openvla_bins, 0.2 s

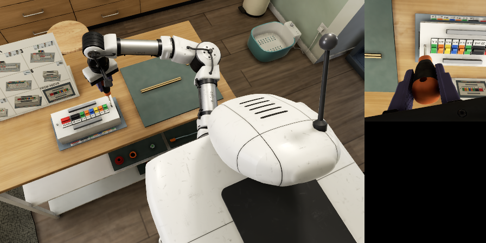R -292 -137 1022, -10 43 90, -76 55 -34, 31. Base. Camera 1118, 8 -44 -89

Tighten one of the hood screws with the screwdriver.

126 129 128 122 165 203 49 128 128 128
